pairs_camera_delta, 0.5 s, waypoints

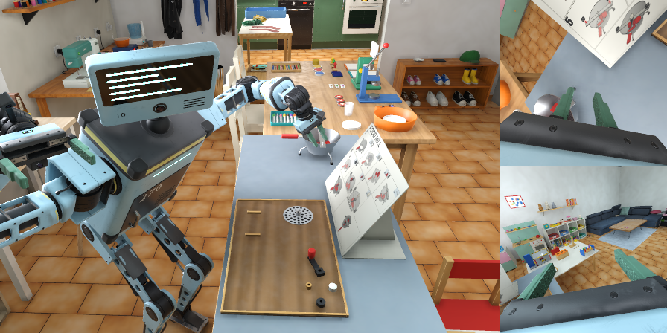R -343 3 658, 75 45 -47, -64 33 -70, 110. L 276 -103 1454, 50 73 47, -79 60 -10, 36. Base. Camera 823, -3 -86 -51

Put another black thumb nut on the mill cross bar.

R: position x=+0 y=+0 z=+0 | L: position x=-36 y=+111 z=-160 rotation rx=-13.6 ry=-0.1 rz=+1.7 | base forward=+0 left=+0 turn_left=+0.0
